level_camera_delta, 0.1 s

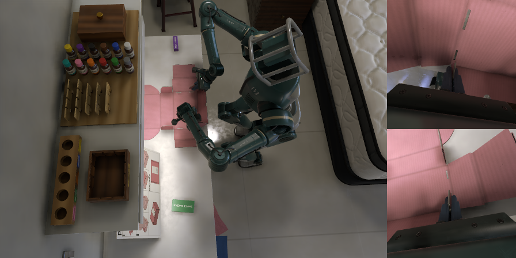R 18 1465 802, -54 84 -2, -5 -1 100, 2. L 36 1468 579, 31 95 1, -4 0 100, 2. Base. Camera 1514, 1 93 35, 100 -1 0

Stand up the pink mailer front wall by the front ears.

R499500499500500500499 L500500501501500499518 B500500500
